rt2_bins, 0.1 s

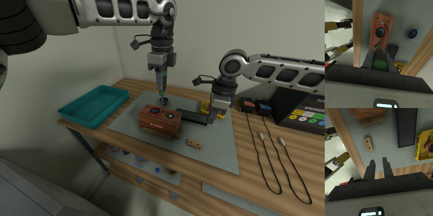R 424 -186 994, 0 0 -100, 93 -36 -1, 22. L 498 5 1098, 1 0 -100, 93 -37 1, 29. Base. Head 0 40. Camera 124 1 1296, 77 1 -64, 1 -100 0

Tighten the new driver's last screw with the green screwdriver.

0 128 128 128 128 128 128 204 128 127 128 128 127 83 255 128 128 128 128 128
